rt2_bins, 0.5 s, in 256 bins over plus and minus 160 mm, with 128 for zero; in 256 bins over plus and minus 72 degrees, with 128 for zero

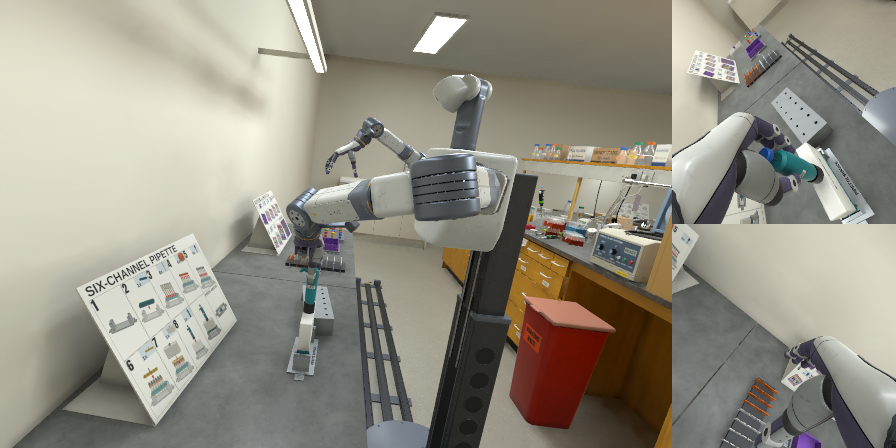R 376 -409 462, 0 0 -100, 100 0 0, 96, tips 15 -12 123, 21 106 124, 4 106 125, -13 107 122, -28 104 102. L 445 187 232, 0 0 -100, 9 100 0, 21, tips 17 -28 124, 25 -65 126, 6 -63 125, -10 -42 56, -22 -42 51. Base. Camera 434 1026 565, -4 -98 -22, -99 2 12

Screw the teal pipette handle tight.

0 128 128 128 128 128 128 0 128 128 128 128 128 128 128 128 128 128 128 128 128 128 128 127 127 128 128 128 192 239 128 128 128 128 128 128 128 128 128 128 128 128 128 128 128 128 128 128
